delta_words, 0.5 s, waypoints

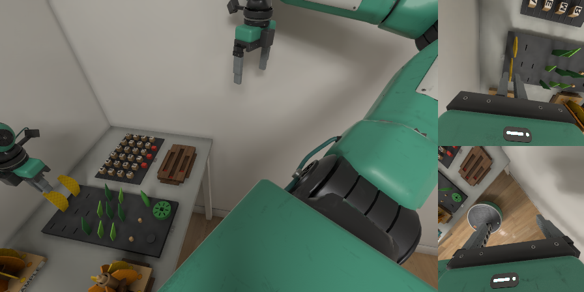R 92 252 545, 0 100 0, 67 0 74, 110. L -531 517 328, 0 100 -1, 98 0 -18, 13. Base. Camera 655, 0 71 70, 100 0 0

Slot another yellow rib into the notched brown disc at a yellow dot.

R right 0 tipaway 0 L down 20 tipaway 0 B500500500
